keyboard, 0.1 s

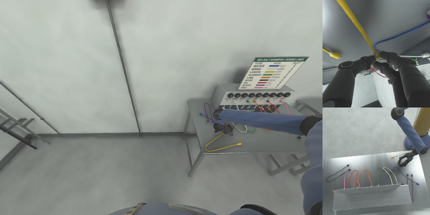R 627 829 585, 73 61 32, -17 -29 94, 0, tips 0 -12 176, 15 18 179, -15 1 175. Base. Camera 1746, 0 68 73, 100 1 0

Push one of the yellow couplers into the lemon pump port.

> d3 r2
